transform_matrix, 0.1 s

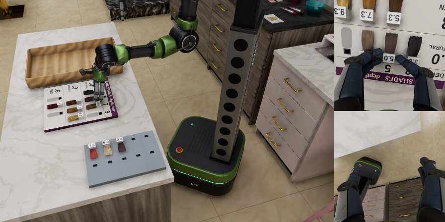R 663 -178 98, 2 1 -100, 47 -88 0, 126, tips 0 -75 146, 12 74 147, -12 74 147. L 424 512 33, 17 24 -95, 66 -74 -7, 31, tips 0 24 145, 12 -23 147, -12 -25 146. Base. Camera -258 1334 845, 29 -69 -67, -92 -38 0
right matrix: 0.881 0.473 0.020 0.663 0.473 -0.881 0.006 -0.178 0.020 0.004 -1.000 0.098; gripper: 0.126; thumb: 0.000 -0.075 0.146; index: 0.012 0.074 0.147; middle: -0.012 0.074 0.147
left matrix: 0.727 0.665 0.171 0.424 0.622 -0.744 0.244 0.512 0.289 -0.072 -0.955 0.033; gripper: 0.031; thumb: 0.000 0.024 0.145; index: 0.012 -0.023 0.147; middle: -0.012 -0.025 0.146
base: 0.000 0.000 0.000

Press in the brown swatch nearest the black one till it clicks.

right matrix: 0.881 0.473 0.020 0.663 0.473 -0.881 0.006 -0.178 0.021 0.004 -1.000 0.098
left matrix: 0.728 0.662 0.178 0.428 0.621 -0.747 0.238 0.511 0.291 -0.062 -0.955 0.051; gripper: 0.032; thumb: 0.000 0.025 0.145; index: 0.012 -0.023 0.146; middle: -0.012 -0.025 0.147
